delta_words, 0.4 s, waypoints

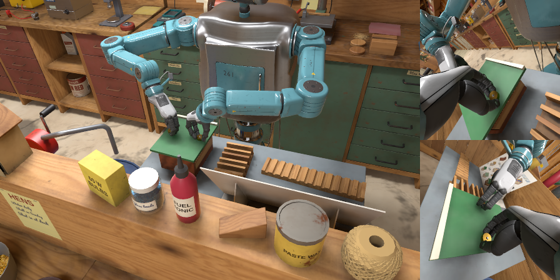R -185 717 924, 1 100 -1, 50 -1 -86, 18, tips 15 28 124, 24 59 125, 6 61 126. L -81 717 875, 0 100 0, 71 0 -70, 17, tips 17 -32 123, 24 -66 125, 6 -62 124. Base. Camera 835, -4 64 77, 100 6 0

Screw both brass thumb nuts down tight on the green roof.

R right 0 cw 1 open 14t500494500i500510500m501509500 L right 1 down 1 cw 1 open 6t500503500i500497500m500497500 B500500500
